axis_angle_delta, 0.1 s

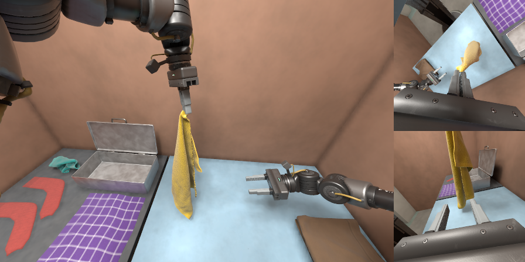R 512 -173 1132, -1 97 -22, 100 1 0, 50. L 543 80 1441, -20 -15 -97, 77 58 -25, 3. Base. Head 6 34. Camera 138 8 1641, 82 8 -57, 10 -100 0

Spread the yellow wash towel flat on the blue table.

right position: 0.0 0.0 0.0
left position: 0.0 0.1 -1.2; gripper: 0.6
base: 0.0 0.0 0.0
